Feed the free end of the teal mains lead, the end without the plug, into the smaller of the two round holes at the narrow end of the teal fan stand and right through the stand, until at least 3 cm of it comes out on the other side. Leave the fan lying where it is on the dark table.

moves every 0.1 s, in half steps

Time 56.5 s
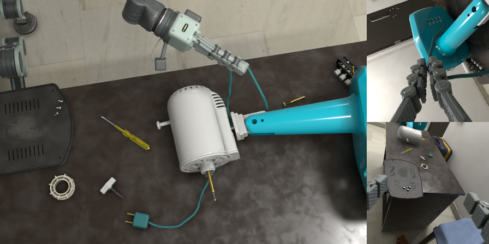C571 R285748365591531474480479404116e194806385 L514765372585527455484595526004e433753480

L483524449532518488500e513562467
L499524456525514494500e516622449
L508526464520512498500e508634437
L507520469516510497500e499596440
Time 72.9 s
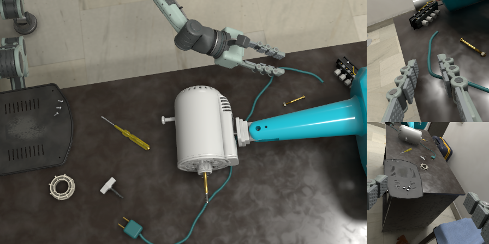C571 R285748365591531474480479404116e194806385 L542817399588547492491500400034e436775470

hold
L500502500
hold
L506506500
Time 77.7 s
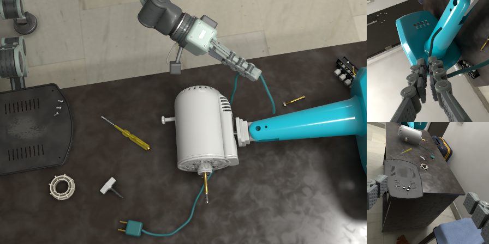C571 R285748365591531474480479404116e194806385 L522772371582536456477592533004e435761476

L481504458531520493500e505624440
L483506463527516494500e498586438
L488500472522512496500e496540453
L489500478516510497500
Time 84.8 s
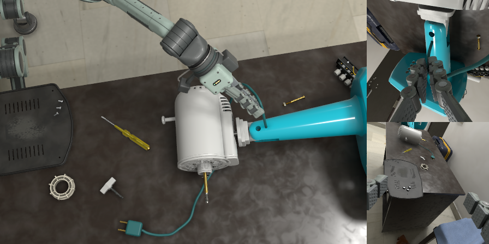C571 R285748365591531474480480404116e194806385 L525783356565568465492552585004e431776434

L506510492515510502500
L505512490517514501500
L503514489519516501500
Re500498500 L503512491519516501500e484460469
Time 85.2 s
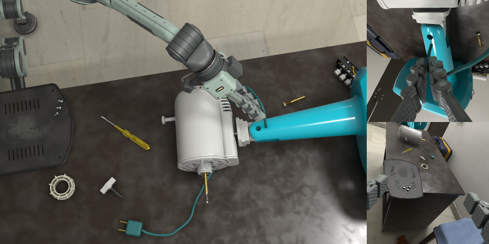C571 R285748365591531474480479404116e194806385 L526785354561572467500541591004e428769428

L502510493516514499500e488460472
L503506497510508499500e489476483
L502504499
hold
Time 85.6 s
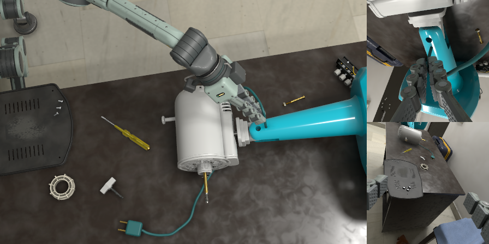C571 R285748365591531474480479404116e194806385 L526786354559575469506534594004e426763424

hold
L501510498502502499500
L501518498
L501524498504504499500
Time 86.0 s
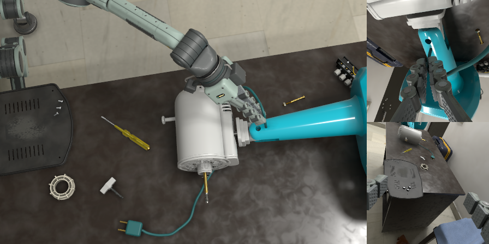C571 R285748365591531474480479404116e194806385 L526788353559575469507533594004e426764424

L503524497504506499500
L503522497506508498500
L501520498508508498500
L501516498507508496500
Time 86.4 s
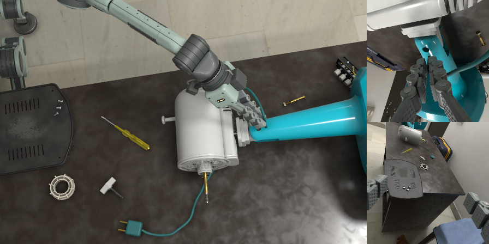C571 R285748365591531474480479404116e194806385 L527792353559575470513529595004e426766423

L501512498505508496500
L501508498504506499500
hold
hold
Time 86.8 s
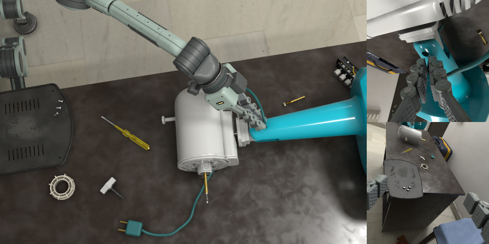C571 R285748365591531474480479404116e194806385 L527794352559575469517526595004e426766423

hold
L500500500500500500513
hold
hold
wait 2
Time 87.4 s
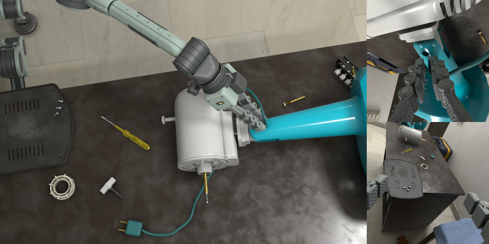C571 R285748365591531474480480404116e194806385 L527794352559575470517526595014e426766423

hold
hold
hold
L498500501
L492500500
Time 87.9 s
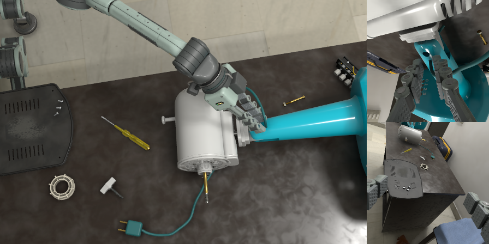C571 R285748365591531474480480404116e194806385 L527794352559575470517526595017e426766423

L485498500
L477498501
L475498501
L479498500
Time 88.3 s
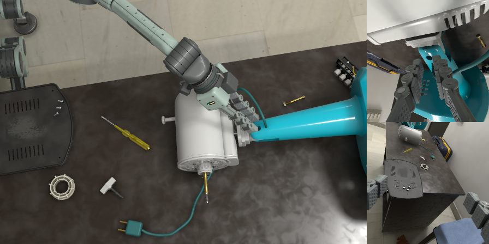C571 R285748365591531474480479404116e194806385 L523793352559575470517525595017e429771429

L485498498
hold
hold
hold
hold
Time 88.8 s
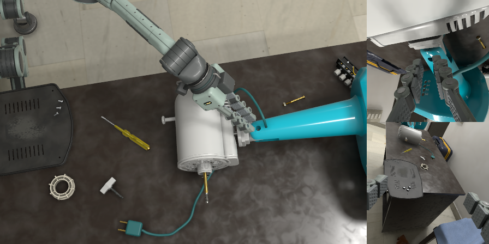C571 R285748365591531474480480404116e194806385 L521793352559575470517526595017e430772431

L494484500
L488464502
L474440510
L460428518500500500540
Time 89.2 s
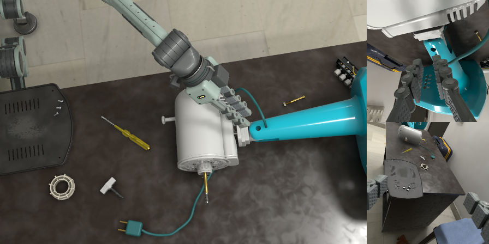C571 R285748365591531474480480404116e194806385 L518786353559575469517526595017e430771433

L455432524
L457442523
L464452519
L471462515
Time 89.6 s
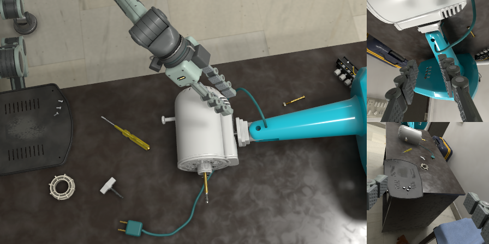C571 R285748365591531474480480404116e194806385 L507771358559574469517526595042e433769439

L484480509
L495494504
hold
hold
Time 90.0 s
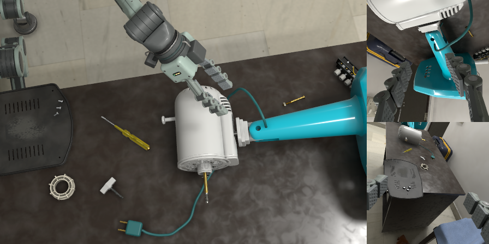C571 R285748365591531474480480404116e194806385 L506770359559575469517526595057e433769440

hold
hold
hold
hold
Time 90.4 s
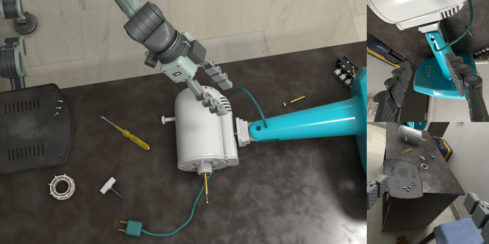C571 R285748365591531474480479404116e194806385 L506770359559575469517526595057e433769440

hold
hold
hold
hold
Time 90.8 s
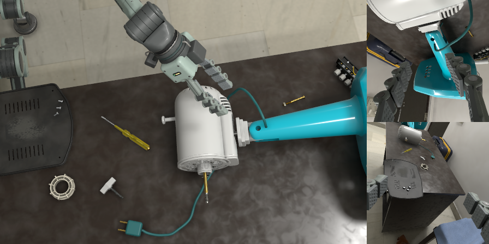C571 R285748365591531474480479404116e194806385 L506770359559575469517526595057e433769440

done
